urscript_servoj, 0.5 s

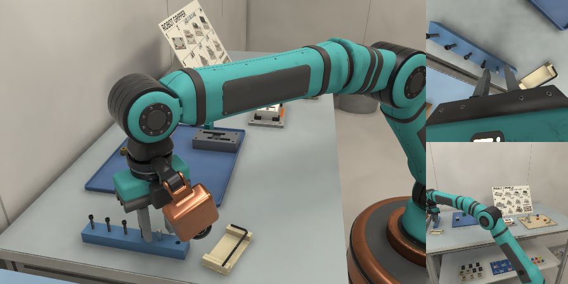R joints -57 35 54 0 91 -90, 569 778 47, 0 -1 -100, -55 -84 1, 30. Camera 254 1189 495, 39 -78 -48, -90 -44 -2
servoj([-0.9934, 0.6141, 0.9347, -0.0018, 1.5957, -1.5707])
rq_move(184)

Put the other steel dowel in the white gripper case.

servoj([-0.9938, 0.6094, 0.9535, -0.0059, 1.5755, -1.5703])
rq_move(254)
